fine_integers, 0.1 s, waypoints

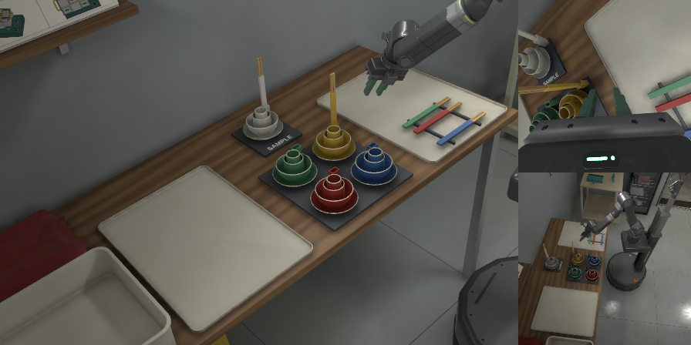R 618 74 160, 44 0 -90, -55 -79 -27, 31. Base. Camera -182 1431 1155, 54 -56 -63, -77 -63 -11
61823,7407,15977,-27626,9560,-6383,3074,0,0,0

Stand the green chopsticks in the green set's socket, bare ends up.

60311,4667,14515,-26443,11625,-4335,3074,-47,7,2
